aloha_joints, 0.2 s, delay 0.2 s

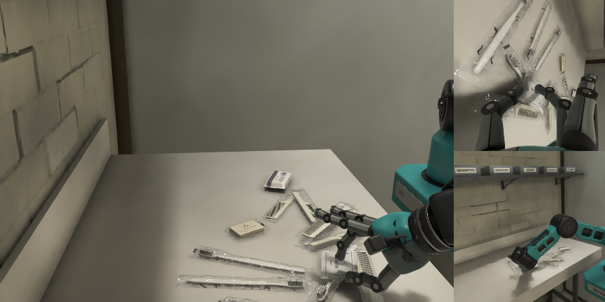R joints -70 60 73 71 42 75, 410 389 43, 56 -51 -66, 29 -63 72, 17, tips 0 -17 122, 19 80 113, 0 15 123, -19 80 113. Camera 628 964 416, -7 -94 -32, -100 8 0
[-1.215, 1.052, 1.268, 1.235, 0.741, 1.301, 0.16, 0.000, -0.017, 0.122, 0.019, 0.080, 0.113, 0.000, 0.015, 0.123, -0.019, 0.080, 0.113]

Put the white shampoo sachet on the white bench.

[-1.215, 1.065, 1.277, 1.215, 0.733, 1.329, 0.16, 0.000, -0.017, 0.122, 0.019, 0.084, 0.110, 0.000, 0.014, 0.123, -0.019, 0.084, 0.110]
